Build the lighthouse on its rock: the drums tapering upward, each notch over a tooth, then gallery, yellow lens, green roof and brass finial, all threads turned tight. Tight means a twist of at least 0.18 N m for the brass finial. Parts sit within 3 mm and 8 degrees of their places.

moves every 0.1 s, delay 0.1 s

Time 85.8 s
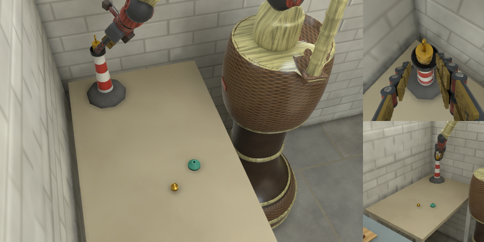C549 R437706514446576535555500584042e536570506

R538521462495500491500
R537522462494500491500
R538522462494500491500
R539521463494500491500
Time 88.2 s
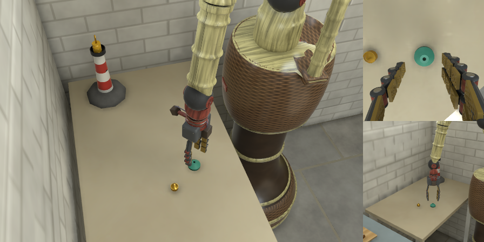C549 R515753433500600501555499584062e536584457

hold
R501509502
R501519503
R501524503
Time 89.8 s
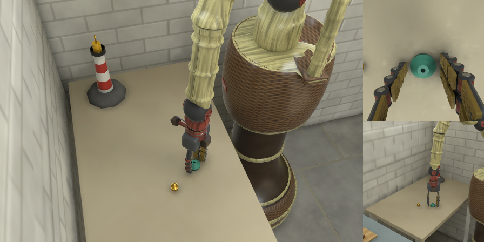C549 R516767433500600501556500583051e531596451

R501499501499500500460
R501499501500501500490
R501499501500501500490
R500499501500500500490
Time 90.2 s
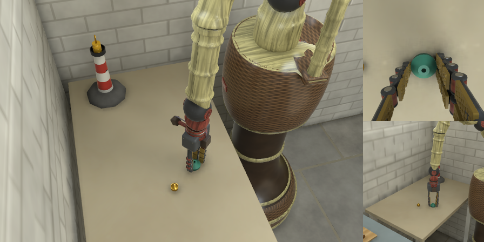C549 R516767433500600500556500583042e531596452

hold
hold
hold
R501499501
hold
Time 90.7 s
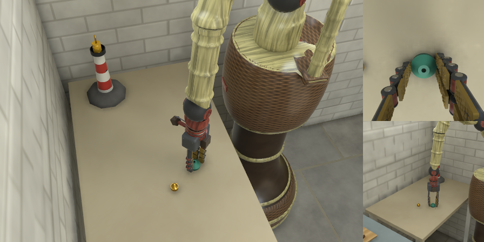C549 R516767433500600500556500583041e531596452

hold
R500486502
R497472504
R491459509
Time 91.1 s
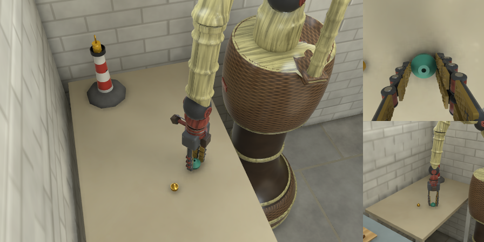C549 R515763433500600500556500583041e531594453

R486455517
R478457524
R472463529
R468468532501501500500
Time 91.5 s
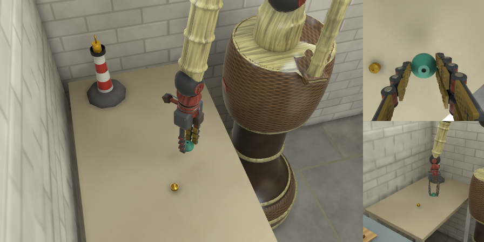C549 R508746442500600499556500583041e534580465

R466471534
R465473536
R466473536
R466472536501501501500
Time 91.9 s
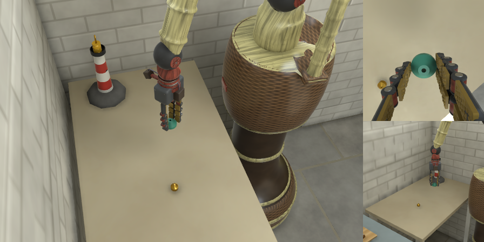C549 R493734456501600500557500582041e531571480

R465471535
R466471535501501500500
R466471535
R465472536
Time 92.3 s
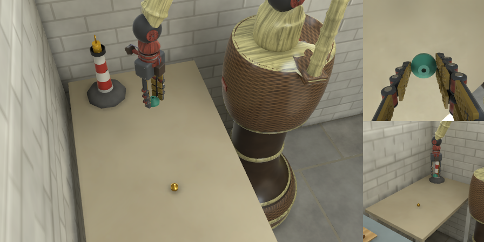C549 R479722471500600500558500582041e531566493

R465473536
R465473536500501501500
R465473536
R465473536
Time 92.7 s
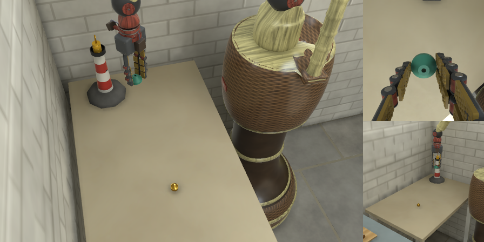C549 R464711486500600499558501581041e530563503

R465474536501501500500
R465474536
R465474536
R465474536
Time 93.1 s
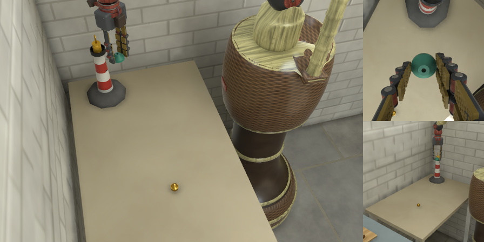C549 R448700501500600500559500581041e528562511

R466476536500501501500
R468479533
R472484530
R478490523
